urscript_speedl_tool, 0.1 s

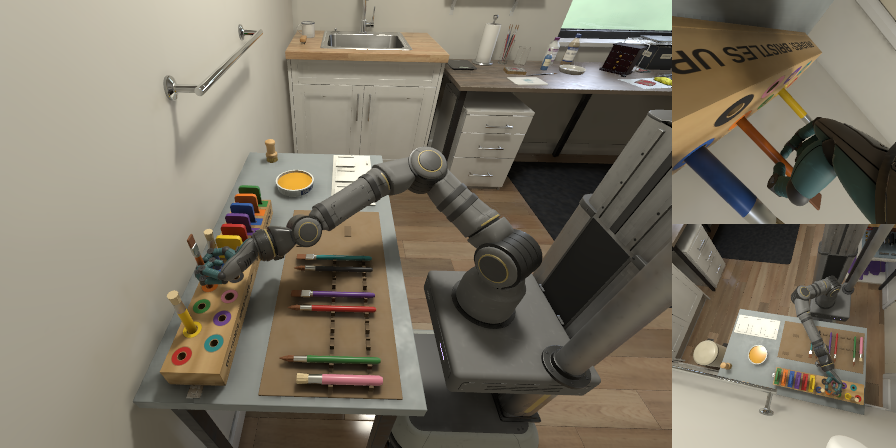R -262 461 401, -99 4 16, -16 4 -99, 3, tips 14 27 90, 15 47 92, 5 37 52. Base. Camera 577, 1 66 75, 100 -1 0

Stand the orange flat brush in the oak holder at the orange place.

speedl(in_tool([-0.008, 0.006, -0.045, -0.01, 0.08, 0.03]), a=5)
rq_move(239)
set_thumb([0.000, -0.019, 0.000])
set_index([-0.001, 0.013, 0.001])
set_middle([0.000, 0.000, 0.000])
set_base([0.000, 0.000, 0.00])
